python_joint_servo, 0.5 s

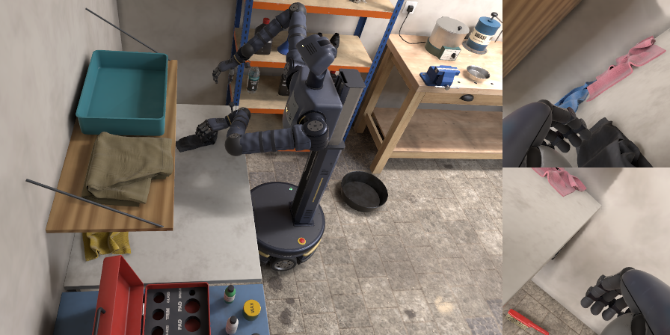R joints 14 120 -48 127 52 -10 55, 394 -441 895, 9 1 -100, 99 10 9, 55, tips 15 12 124, 21 82 125, 4 82 125, -13 82 122, -27 84 109. L joints 75 -1 -108 101 13 -110 116, 505 -68 839, 49 10 -87, -85 -19 -50, 54, tips 15 -13 124, 21 -82 125, 4 -83 125, -13 -83 121, -28 -85 109. Torso joints 630. Base. Camera 597 1382 2204, -17 -66 -73, -99 10 13
right.servo_j([0.244, 2.101, -0.839, 2.214, 0.907, -0.175, 0.955])
right.gripper.move(0.055)
right.move_thumb(0.015, 0.012, 0.124)
right.move_index(0.021, 0.082, 0.125)
right.move_middle(0.004, 0.082, 0.125)
right.move_ring(-0.013, 0.082, 0.122)
right.move_little(-0.027, 0.084, 0.109)
left.servo_j([1.307, -0.021, -1.892, 1.757, 0.222, -1.911, 2.024])
left.gripper.move(0.054)
left.move_thumb(0.015, -0.013, 0.124)
left.move_index(0.021, -0.082, 0.125)
left.move_middle(0.004, -0.083, 0.125)
left.move_ring(-0.013, -0.083, 0.121)
left.move_little(-0.028, -0.085, 0.109)
torso.move(0.630)
base.move(0.000, 0.000, 0.000)

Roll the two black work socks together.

right.servo_j([0.243, 2.102, -0.837, 2.214, 0.909, -0.174, 0.955])
right.move_index(0.021, 0.082, 0.126)
left.servo_j([1.302, -0.019, -1.901, 1.742, 0.214, -1.896, 2.026])
left.gripper.move(0.026)
left.move_thumb(0.015, -0.028, 0.124)
left.move_index(0.021, -0.066, 0.125)
left.move_middle(0.004, -0.066, 0.125)
left.move_ring(-0.013, -0.066, 0.121)
left.move_little(-0.027, -0.067, 0.109)
